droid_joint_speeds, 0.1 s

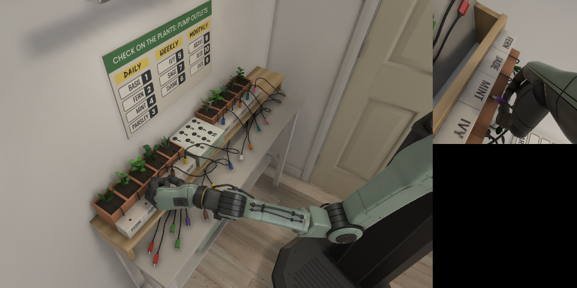R joints 34 15 98 -35 -36 -49, 589 -490 175, -2 -98 -19, 100 -3 5, 0, tips 23 42 129, 25 67 131, 8 54 75, -14 52 67. Torso joints 580. Base. Camera 733 48 884, -39 -57 -72, -83 56 0

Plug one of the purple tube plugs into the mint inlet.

[0.00, 0.00, 0.00, 0.00, 0.00, 0.00, 1.00, 0.000, 0.000, 0.000, 0.000, 0.000, 0.000, 0.000, 0.000, 0.000, 0.000, 0.000, 0.000, 0.000, 0.000, 0.000, 0.00]
